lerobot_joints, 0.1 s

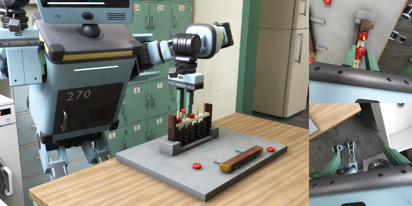R joints 31 128 31 127 139 -89 47, 314 -296 300, 0 0 -100, 0 -100 0, 110. L joints 141 41 -101 110 -73 87 -11, 468 173 159, 0 0 -100, -98 -20 0, 25. Torso joints 374. Base. Camera 1325 -510 476, -81 53 -26, 55 84 1
{"right_j1.pos": 31.3, "right_j2.pos": 127.5, "right_j3.pos": 31.1, "right_j4.pos": 126.9, "right_j5.pos": 138.5, "right_j6.pos": -89.1, "right_j7.pos": 46.7, "right_grip.pos": 100, "left_j1.pos": 141.4, "left_j2.pos": 40.7, "left_j3.pos": -101.1, "left_j4.pos": 110.3, "left_j5.pos": -73.2, "left_j6.pos": 87.5, "left_j7.pos": -10.8, "left_grip.pos": 22, "t1.pos": 374.0, "forward.pos": 0.0, "left.pos": 0.0, "turn_left.pos": 0.0}

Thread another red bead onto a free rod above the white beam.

{"right_j1.pos": 31.3, "right_j2.pos": 127.5, "right_j3.pos": 31.1, "right_j4.pos": 126.9, "right_j5.pos": 138.5, "right_j6.pos": -89.0, "right_j7.pos": 46.7, "right_grip.pos": 100, "left_j1.pos": 140.6, "left_j2.pos": 40.7, "left_j3.pos": -103.5, "left_j4.pos": 111.2, "left_j5.pos": -74.8, "left_j6.pos": 84.8, "left_j7.pos": -10.5, "left_grip.pos": 20, "t1.pos": 374.1, "forward.pos": -0.1, "left.pos": 0.2, "turn_left.pos": 0.0}
